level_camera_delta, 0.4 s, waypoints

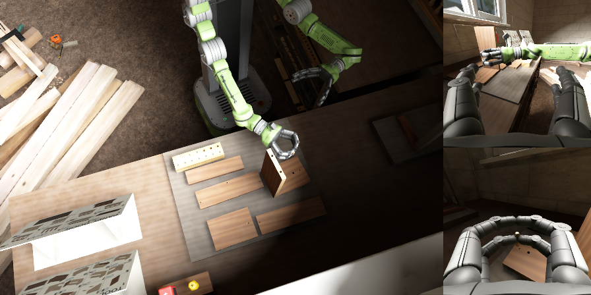R 259 1245 492, 78 6 -62, -62 0 -78, 0, tips 18 -8 130, 18 5 130, -18 9 131, -18 -9 131. L 328 1218 759, -77 4 -63, -63 2 77, 126, tips 18 74 147, 18 -73 147, -18 -74 147, -18 74 146. Base. Camera 2208, -2 92 38, 100 2 0

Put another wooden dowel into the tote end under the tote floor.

R507539470500501500500t500501499i500498499m500496498r500504498 L500500500t500500500i500501500m500501500r500500500
